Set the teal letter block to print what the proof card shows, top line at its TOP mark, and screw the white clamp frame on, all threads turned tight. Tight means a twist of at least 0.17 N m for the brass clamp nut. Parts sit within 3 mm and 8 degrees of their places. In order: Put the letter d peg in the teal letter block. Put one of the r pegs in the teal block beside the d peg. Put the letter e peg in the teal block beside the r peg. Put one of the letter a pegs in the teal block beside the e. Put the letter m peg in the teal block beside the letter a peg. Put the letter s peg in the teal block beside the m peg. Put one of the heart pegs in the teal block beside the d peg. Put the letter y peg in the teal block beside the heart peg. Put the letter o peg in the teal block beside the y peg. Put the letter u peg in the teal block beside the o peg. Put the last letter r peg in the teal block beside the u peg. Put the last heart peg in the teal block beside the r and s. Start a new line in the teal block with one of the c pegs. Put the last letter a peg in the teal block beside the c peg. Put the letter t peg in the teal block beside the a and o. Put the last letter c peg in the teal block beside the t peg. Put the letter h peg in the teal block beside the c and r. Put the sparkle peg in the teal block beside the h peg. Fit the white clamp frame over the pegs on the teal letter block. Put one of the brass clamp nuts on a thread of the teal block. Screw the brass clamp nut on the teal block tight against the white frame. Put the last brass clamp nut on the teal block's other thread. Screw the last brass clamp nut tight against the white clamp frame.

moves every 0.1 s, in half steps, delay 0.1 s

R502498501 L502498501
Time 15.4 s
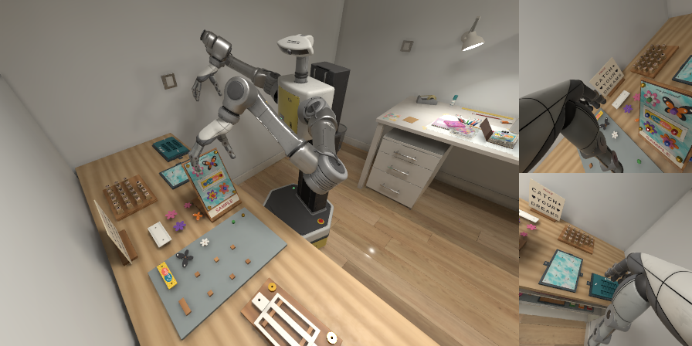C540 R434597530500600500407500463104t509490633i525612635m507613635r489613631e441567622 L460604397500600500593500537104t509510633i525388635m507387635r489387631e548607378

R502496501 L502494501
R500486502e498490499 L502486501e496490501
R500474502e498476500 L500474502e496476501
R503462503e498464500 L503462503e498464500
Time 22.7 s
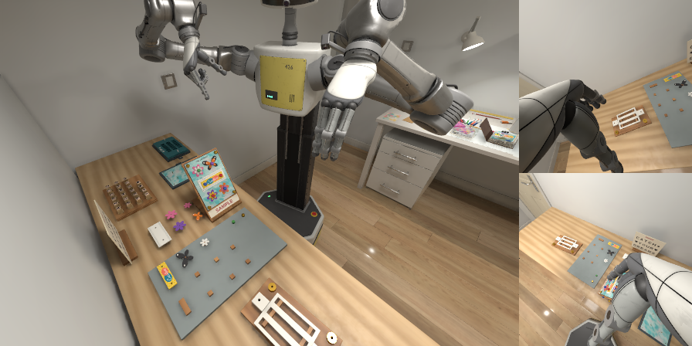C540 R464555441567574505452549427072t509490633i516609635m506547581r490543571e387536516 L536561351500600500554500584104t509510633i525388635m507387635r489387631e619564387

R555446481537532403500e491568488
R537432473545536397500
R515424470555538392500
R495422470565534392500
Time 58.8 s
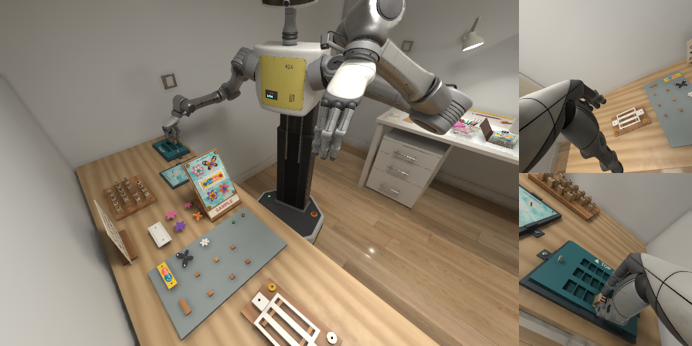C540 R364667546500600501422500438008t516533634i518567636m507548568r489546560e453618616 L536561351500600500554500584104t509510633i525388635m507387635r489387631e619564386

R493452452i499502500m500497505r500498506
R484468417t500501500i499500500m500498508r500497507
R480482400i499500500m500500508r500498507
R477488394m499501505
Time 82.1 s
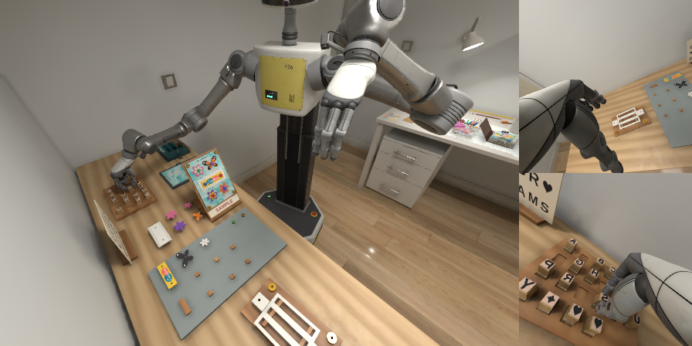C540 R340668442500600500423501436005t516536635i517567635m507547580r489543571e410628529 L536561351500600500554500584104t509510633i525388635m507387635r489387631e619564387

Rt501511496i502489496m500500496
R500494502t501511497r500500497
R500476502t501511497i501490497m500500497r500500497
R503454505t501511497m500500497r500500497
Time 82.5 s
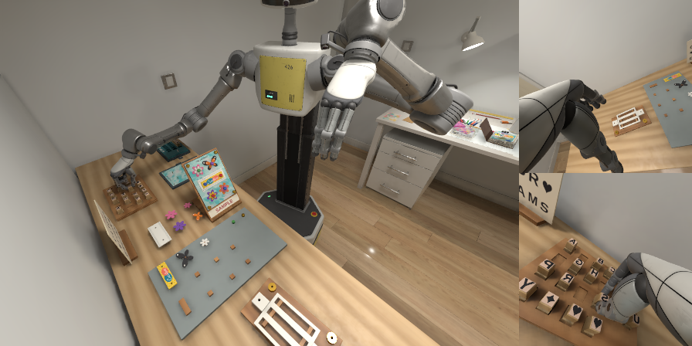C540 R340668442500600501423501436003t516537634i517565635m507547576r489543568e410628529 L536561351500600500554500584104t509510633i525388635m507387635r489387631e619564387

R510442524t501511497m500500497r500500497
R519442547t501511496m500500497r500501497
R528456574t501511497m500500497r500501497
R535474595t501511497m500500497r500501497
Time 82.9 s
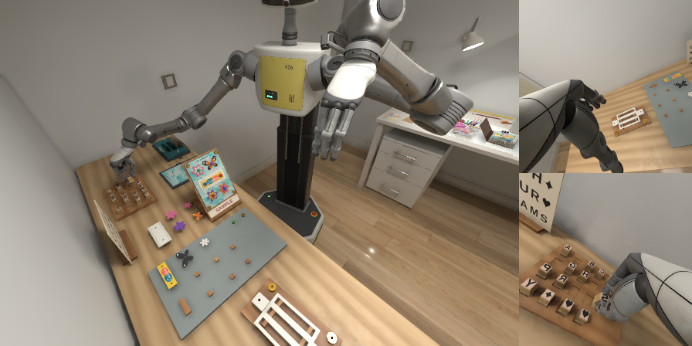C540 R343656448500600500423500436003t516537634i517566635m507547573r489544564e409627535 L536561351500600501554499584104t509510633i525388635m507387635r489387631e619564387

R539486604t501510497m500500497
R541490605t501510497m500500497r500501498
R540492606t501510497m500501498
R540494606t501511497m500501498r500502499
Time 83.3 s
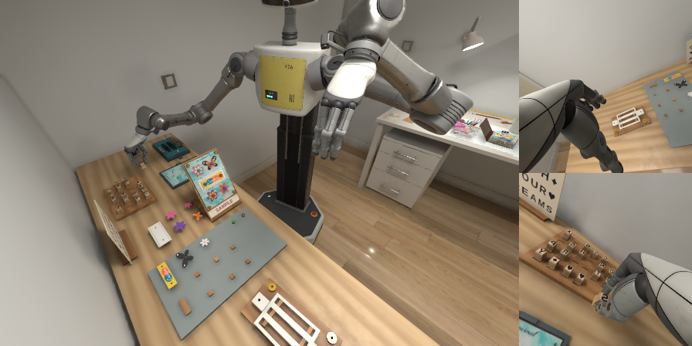C540 R351653471499600500423499436003t516537634i517566635m507548569r489545561e413630556 L536561351500600500554500584104t509510633i525388635m507387635r489387631e619564387

R540496606t501511497
R540496606t501510497
R541496605t501510497
R541496605t501510497
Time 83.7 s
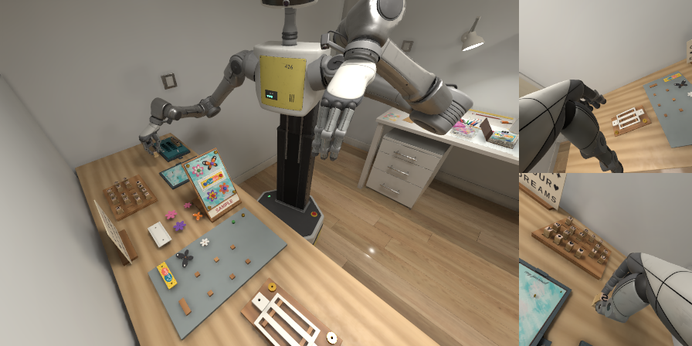C540 R359652493499600500423499436003t516537634i517566635m507549567r489547560e422630578 L536561351500600501554499584104t509510633i525388635m507387635r489387631e619564387

R541498605t501510497
R540498606t501510497
R540500606t501511497
R541504603t501511497
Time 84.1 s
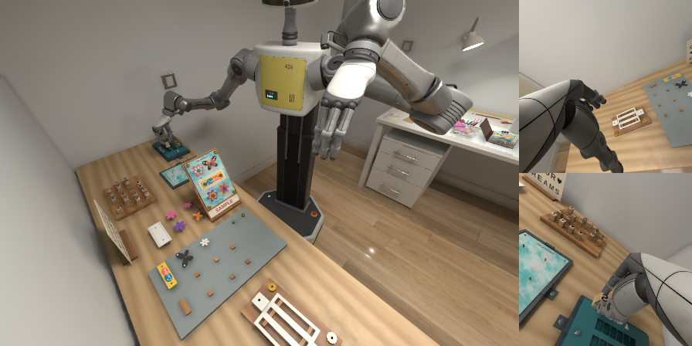C540 R368651516500600500423500436003t516537634i517566635m507549567r489547560e436627597 L536561351500600501554500584104t509510633i525388635m507387635r489387631e619564387

R537512594t501510497
R529522579t501510497
R517536547t501510497
R506544517t501511497
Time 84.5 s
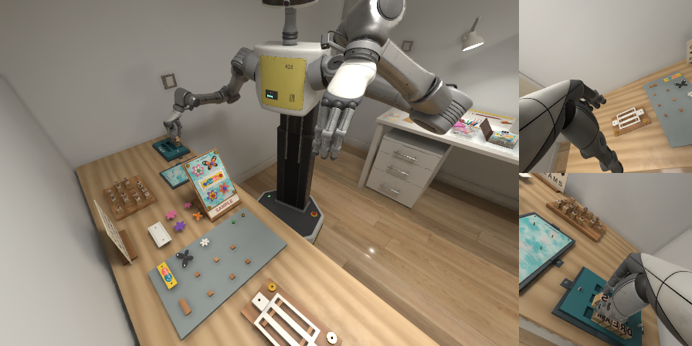C540 R375655534500600500423500436003t516537634i517566635m507549567r489547560e452623612 L536561351500600500554500584104t509510633i525388635m507387635r489387631e619564387

R503542503t501511497
R502532501t501510497
R502518501t501510496
Rt501510496
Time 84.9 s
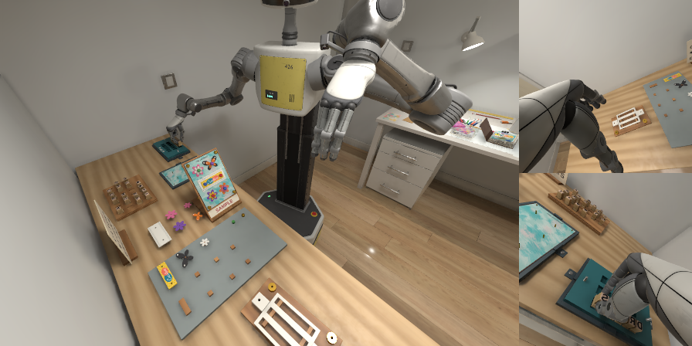C540 R375663535500600500423501436003t516537634i517566635m507549567r489547560e457625611 L536561351500600500554499584104t509510633i525388635m507387635r489387631e619564386

Rt501510497
Rt501510497
Rt501510497
R500502500499500502500t501511497
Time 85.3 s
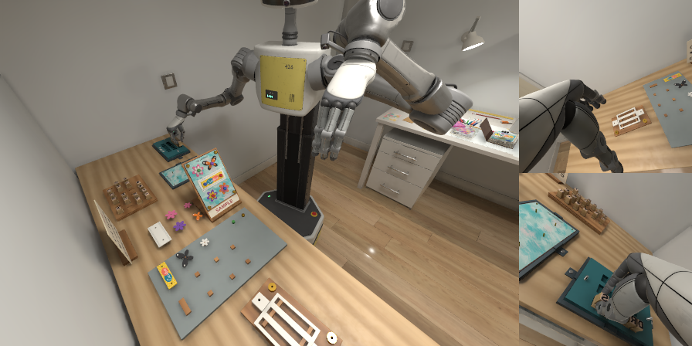C540 R375663535500600500423500436003t516537634i517566635m507549567r489547560e457625611 L536561351500600500554500584104t509510633i525388635m507387635r489387631e619564386

R499506502496500507500t501511497
R499508502t501511497e516516490
R498508500t501510497
R498508500t501510497
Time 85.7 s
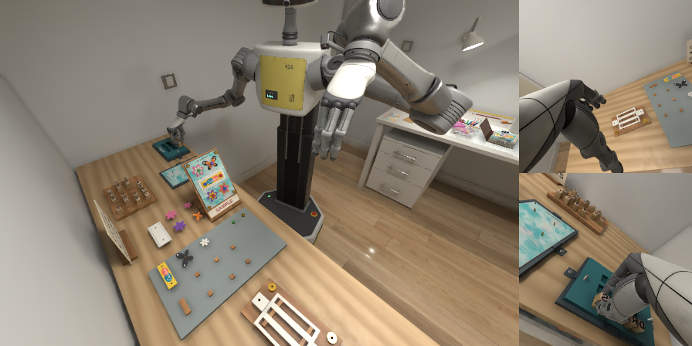C540 R375665535497600498423497436003t516537634i517566635m507549567r489547560e460627610 L536561351500600500554500584104t509510633i525388635m507387635r489387631e619564386

R500506502t501510497
Rt501510497
Rt501510497
Rt501510497
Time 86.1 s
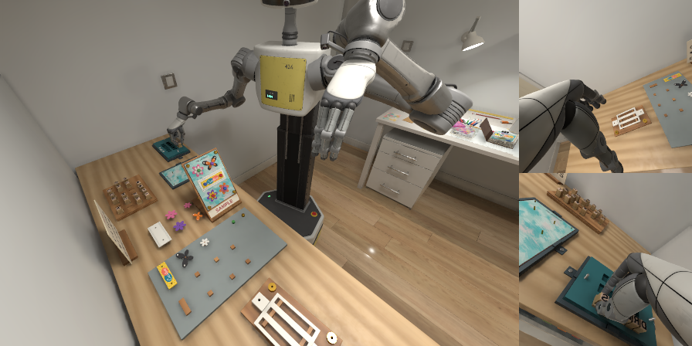C540 R374666535497600499423497436003t516537634i517566635m507549567r489547560e460628610 L536561351500600500554500584104t509510633i525388635m507387635r489387631e619564386

Rt501510497
R500500500t501510497
R500504500t501510497
R500506502t500508498i501492498
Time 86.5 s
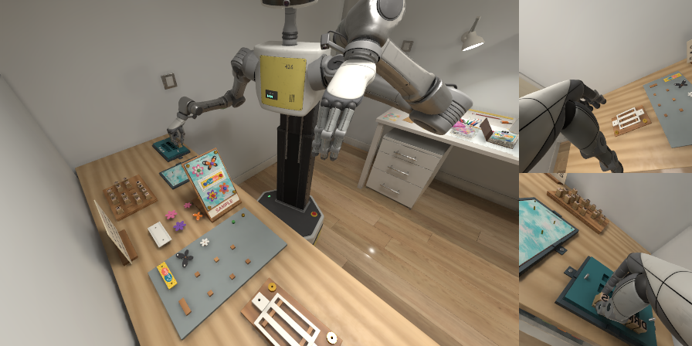C540 R374666535497600499423497436003t516537634i517566635m507549567r489547560e460628609 L536561351500600500554500584104t509510633i525388635m507387635r489387631e619564386

R502506501t500503499i500497499
R502504501t500499500i500501500
hold
Rt500499500i500501500
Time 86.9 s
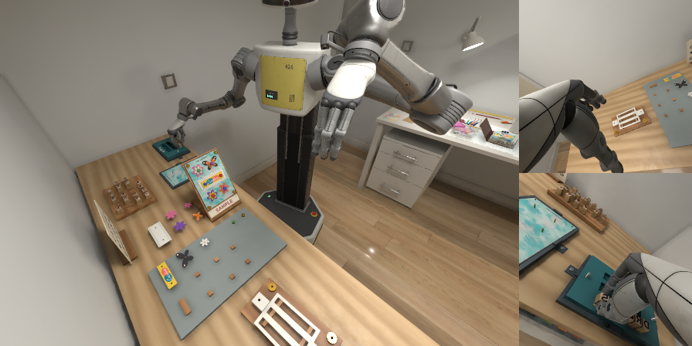C540 R374668535497600499423497436006t516536634i517567635m507549567r489547560e460629609 L536561351500600500554500584104t509510633i525388635m507387635r489387631e619564386

hold
R500492500t500498500i500502500
R499468496
R497446486t500498500i500501500m500500502r500499502
R487450454t500498500r500498505
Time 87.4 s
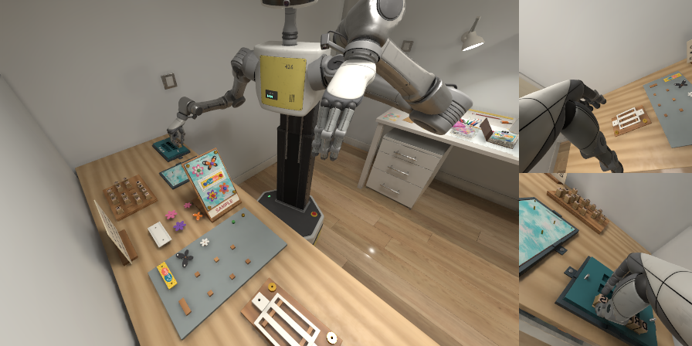C540 R374665534497600499423497436008t516534634i517569635m507549567r489547560e459628610 L536561351500600500554500584104t509510633i525388635m507387635r489387631e619564386

R474466418m500499508r500499506
R468480399501500498500m500499505r500499506
R465486397m499499507r500499505
R467488397m499500506r500498504
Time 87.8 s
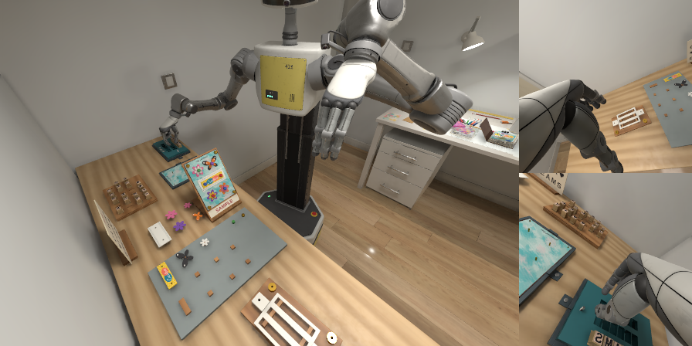C540 R370657519498600499423498436010t516532634i517569635m507547574r489545567e445630600 L536561351500600500554500584104t509510633i525388635m507387635r489387631e619564386

R470490398500498500500r500499503
R472492398
R470492398m500500501
R469494396500500500500m500500501
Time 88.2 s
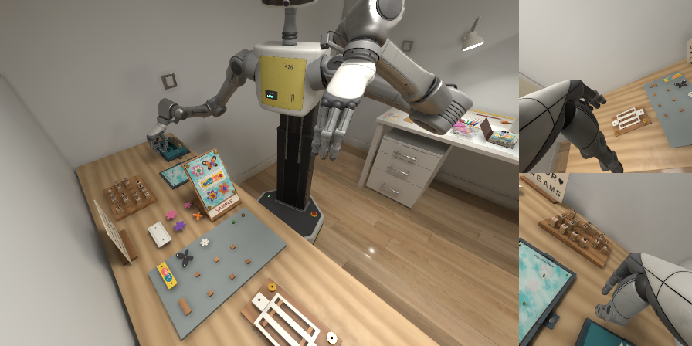C540 R362656496499600500423499436010t516532634i517569635m507547579r489543571e429633582 L536561351500600500554500584104t509510633i525388635m507387635r489387631e619564387

R469494396
R469494396
R469496396
R470500400500500500500
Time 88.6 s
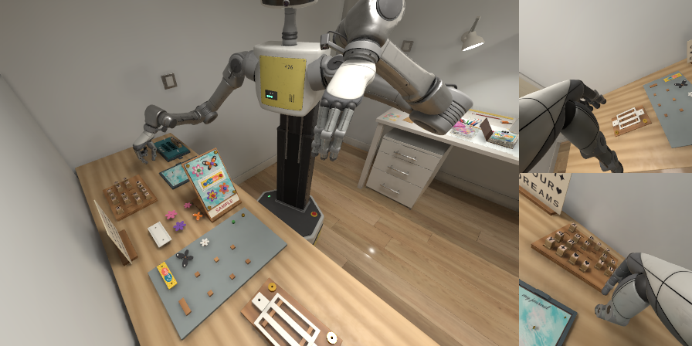C540 R355655473500600501423500436009t516532634i517569635m507547580r489544571e418633560 L536561351500600500554500584104t509510633i525388635m507387635r489387631e619564387

R471504404
R476516424
R485528446
R494536475
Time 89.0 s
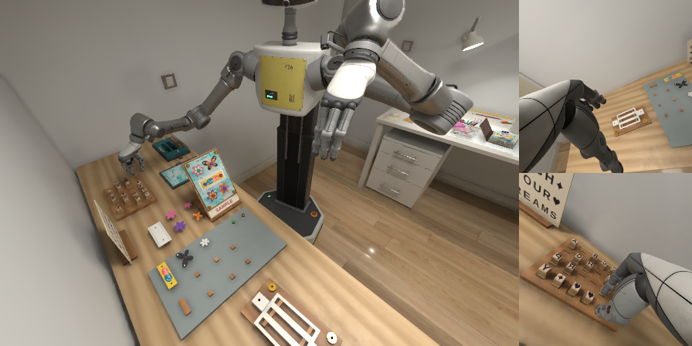C540 R349657452500600502423501436010t516532634i517569635m507547580r489544571e412631540 L536561351500600500554500584104t509510633i525388635m507387635r489387631e619564387

R499534496498500500500
R503524503
hold
hold
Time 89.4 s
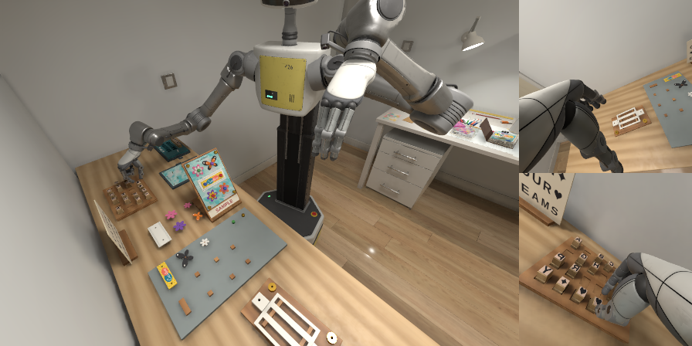C540 R348663449501600501423501436010t516532634i517569635m507547580r489544571e413632537 L536561351500600500554500584104t509510633i525388635m507387635r489387631e619564387

hold
R501508504498494500500
R501518504498488500500t500501500
R500520502t501504500i500496500
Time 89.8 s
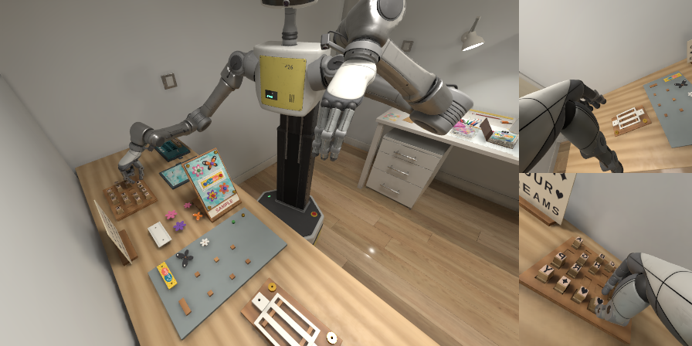C540 R348664449500600500425501434010t516532634i517569635m507547580r489544571e413632538 L536561351500600500554500584104t509510633i525388635m507387635r489387631e619564387

R500516502500498500500
R502510501t501504500i500496500
Rt500499500
R500500502t500503499i500496499m500500499
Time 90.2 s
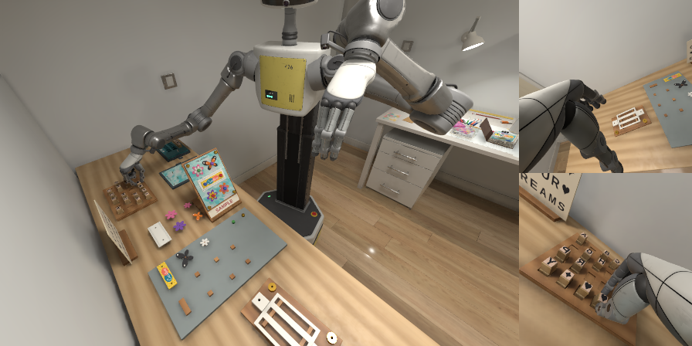C540 R348668449500600500427501432005t516535634i517567636m507547580r489544571e414633538 L536561351500600500554500584104t509510633i525388635m507387635r489387631e619564387

Rt501508498i501492498m500500497r500500497
Rt501512497i502490497m500500496
R500494502t501511497r500500497
R502476501t501511497i502489497m500500497r500500497
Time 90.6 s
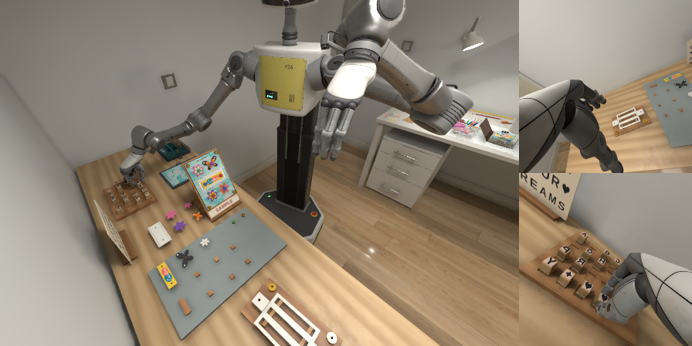C540 R348668449500600500427501432003t516536634i517565635m507547578r489544569e414633538 L536561351500600500554500584104t509510633i525388635m507387635r489387631e619564387

R501454506t501511497m500500497r500500497
R502442526t501511497m500500497r500500497
R504440550t501511497m500500497r500501497
R504456579
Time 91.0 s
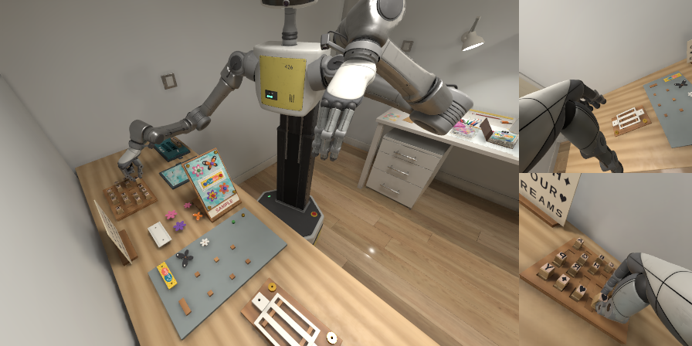C540 R348660451500600500427500432003t516536634i518565636m507547574r489544565e412631541 L536561351500600501554499584104t509510633i525388635m507387635r489387631e619564387

R506474601500502500500t501511497m500500497r500501497
R504486612
R504490614501502498500t501511497m500500497r500501498
R506492612501502498500
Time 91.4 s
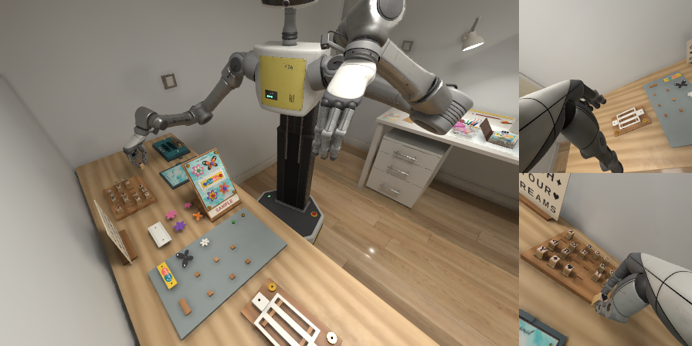C540 R349653471499600500426499433003t516537634i518565636m507548571r489545562e414630558 L536561351500600500554500584104t509510633i525388635m507387635r489387631e619564387

R506494612t501511497m500501498r500502499
R506494614501502498500
R506494614
R506494614500502500500
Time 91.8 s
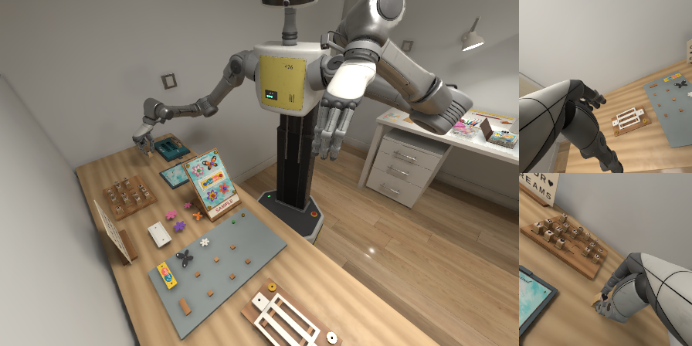C540 R350652495500600500425500434003t516537634i518565636m507548568r489547560e420628578 L536561351500600501554499584104t509510633i525388635m507387635r489387631e619564387

R506496612500502500500
R504496612
R506496612502502500500
R506498612e546482557
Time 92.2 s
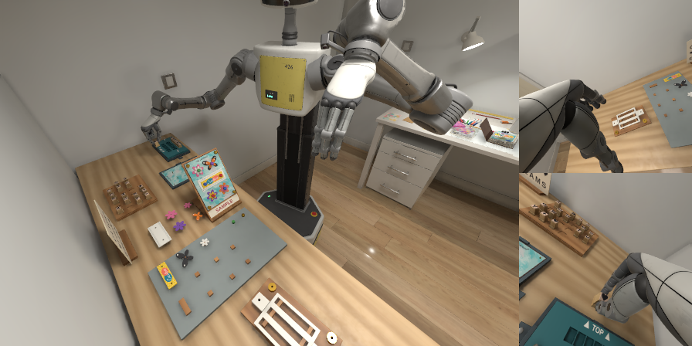C540 R351651519500600500425500434003t516537634i518565636m507549568r489547560e430624596 L536561351500600500554500584104t509510633i525388635m507387635r489387631e619564387

R506502610501502498500
R505510600500502498500
R505522583500502500500
R504536550
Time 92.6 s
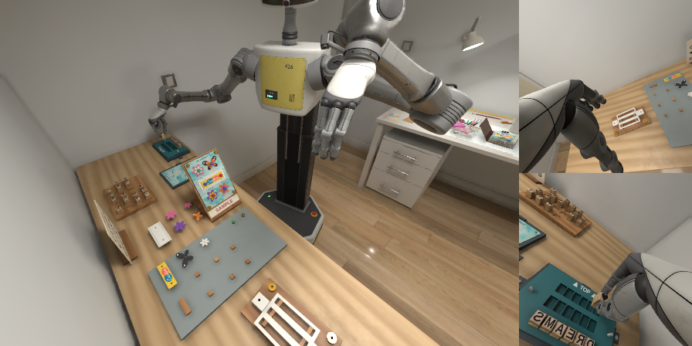C540 R351652542501600500424500435003t516537634i518565636m507549568r489547560e440620608 L536561351500600500554500584104t509510633i525388635m507387635r489387631e619564387

R502544518502502500500
R503542503
R502532500
R502516500
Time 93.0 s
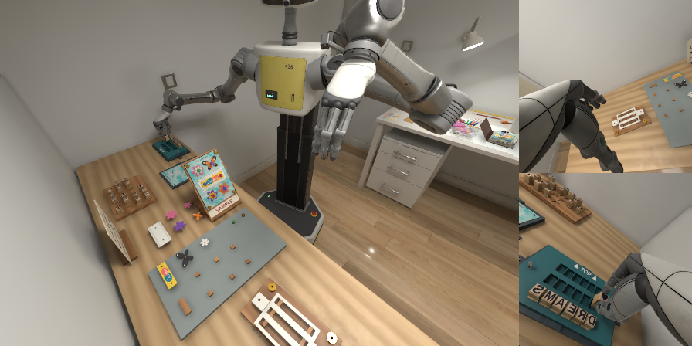C540 R352661549501600501423501436003t516537634i518564636m507549568r489547560e445621609 L536561351500600500554499584104t509510633i525388635m507387635r489387631e619564387

hold
R502498501
hold
hold
